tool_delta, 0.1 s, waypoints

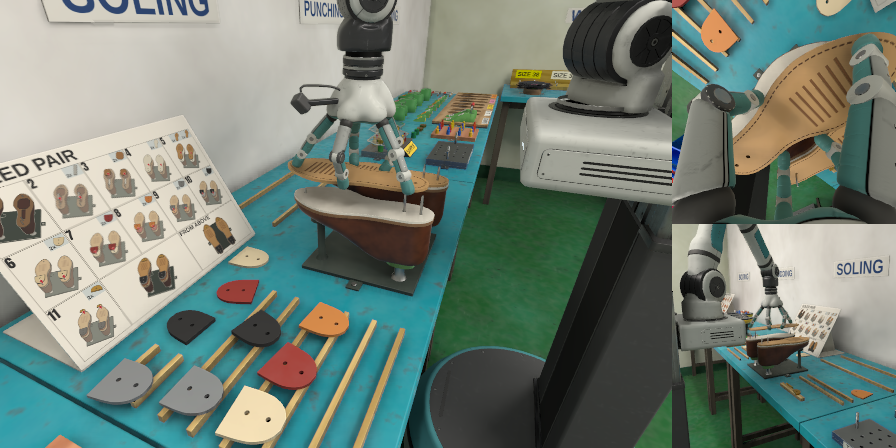R 36 214 584, -2 100 3, 52 -1 86, 82, tips 0 -49 146, 102 -33 138, 29 40 146, -28 39 146, -101 -33 138. Base. Camera 1209, 0 48 88, 100 1 0

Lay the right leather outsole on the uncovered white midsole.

R484490500500499499486t500503499i500500500m500497499r500497500l500500500 B500499500
